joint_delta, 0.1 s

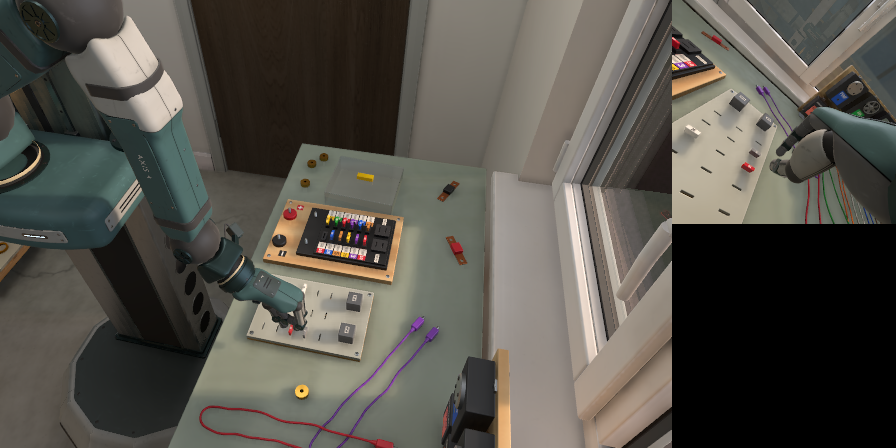R joints -84 49 127 -40 -1, 99 476 777, 3 12 -99, 10 99 12, 1, tips 15 36 124, 16 59 126, 7 44 74. Torso joints 645. Base. Camera 530 665 1533, -66 -16 -73, -22 97 -1

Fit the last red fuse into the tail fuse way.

R495506499498502502t501497501i500502500m500499499 B500500500
